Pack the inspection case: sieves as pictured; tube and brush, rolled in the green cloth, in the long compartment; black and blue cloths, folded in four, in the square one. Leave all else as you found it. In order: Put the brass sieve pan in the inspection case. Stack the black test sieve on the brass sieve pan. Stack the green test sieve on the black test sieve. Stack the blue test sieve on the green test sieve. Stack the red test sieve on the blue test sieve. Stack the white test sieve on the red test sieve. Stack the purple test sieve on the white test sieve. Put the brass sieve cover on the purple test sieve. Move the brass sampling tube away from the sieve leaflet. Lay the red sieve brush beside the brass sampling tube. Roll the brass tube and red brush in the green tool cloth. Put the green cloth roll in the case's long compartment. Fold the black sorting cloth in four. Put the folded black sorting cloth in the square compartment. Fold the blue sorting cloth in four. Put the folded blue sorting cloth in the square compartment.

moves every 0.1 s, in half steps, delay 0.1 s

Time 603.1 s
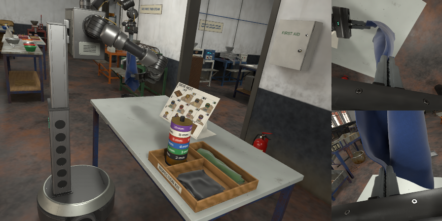C520 R450600696425522562564500577002e501552592 L439544716500600500430500572002e389452748

R528472460481498476500 L490506485500494500500
R525472461483500477500 L489506487500494500500
R526470464482500479500 L489508487
R526470464480500478500e520420488 L490508488500496500500
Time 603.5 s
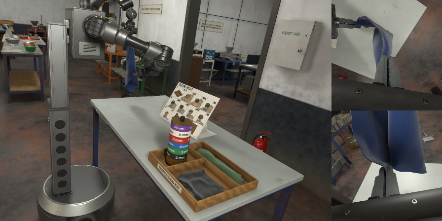C520 R455595688430541559564500577002e506538587 L437546713500600501427500569002e390452747

R526468464480500478500e517414493 L490508488
R525468466481500476500e513416493 L490508488500496500500
R525468466481500476500 L490510490
R526468464481500476500 L488510489500496500500
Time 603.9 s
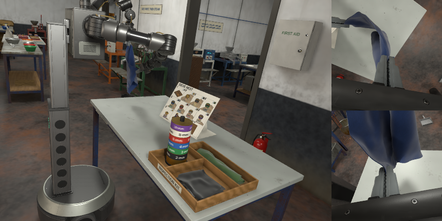C520 R460589681438558553565500576002e509522585 L435548711500600501426500567002e391452747

R523466465480500478500 L488510489
R522464467480502478500 L490510488500496500500
R521462468480502478500 L490510488
R519460469480502478500 L490510490500496500500
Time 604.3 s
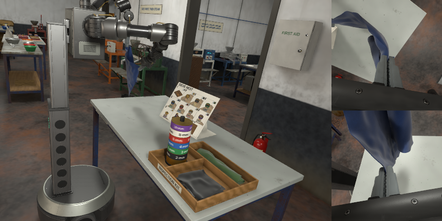C520 R465583675447572546565500576002e509511584 L433549709500600501424500566002e391452747

R518458471480502478500 L490510490
R518456471480502478500 L490512490498496499500
R518458471480502478500 L490510490
R519458469480502478500e477420513 L490512490500498500500
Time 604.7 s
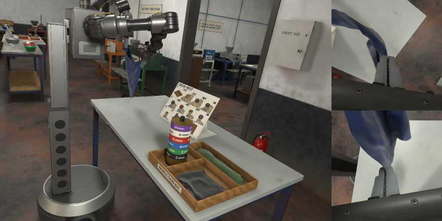C520 R468575669459584536567500575002e507497585 L432552707500600501423500564002e393453747

R519458469480502478500 L490512490500498500500
R516458470481502481500 L490512488500496500500
R515462472483502482500 L491510491
R514466478486502484500 L493508492
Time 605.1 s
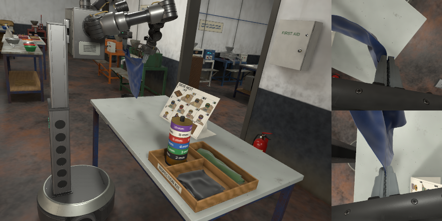C520 R472566663474594524568500573002e501480587 L429554704501600500422500562002e394454747

R511474483489502487500 L494506494500498500500
R507480488491502491500 L496504495
R505490491494500494500
R502496496
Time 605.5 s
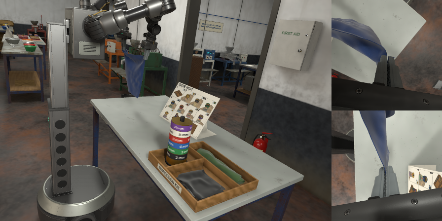C520 R474562660482597518569500572002e499475589 L428555703501600500421500561002e395454747

L500500500
hold
hold
hold
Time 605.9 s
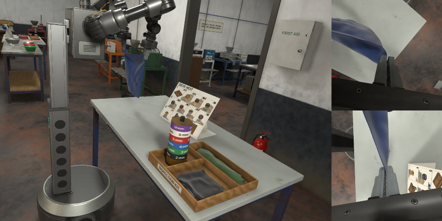C520 R475561659483597517569500573002e498474589 L428555703500600500421500561002e395454747

hold
hold
hold
hold
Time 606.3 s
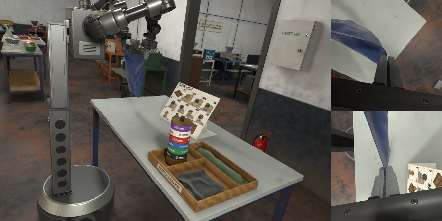C520 R474561659483597517569500573002e498474589 L428555703500600500421500561002e395454747

hold
hold
hold
hold
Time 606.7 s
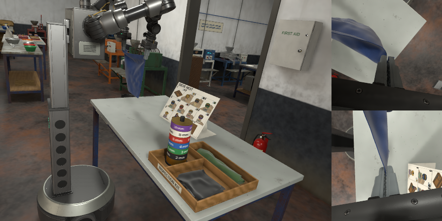C520 R475561659483597517569500573002e498474589 L428555703500600500421500561002e395454747

hold
hold
hold
hold
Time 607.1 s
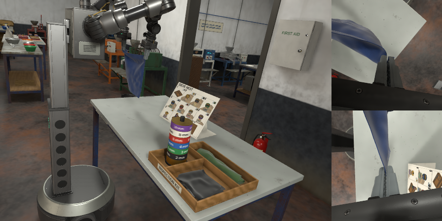C520 R474561659483597517569500573002e498474589 L428555703500600500421500561002e395454747

hold
hold
hold
hold
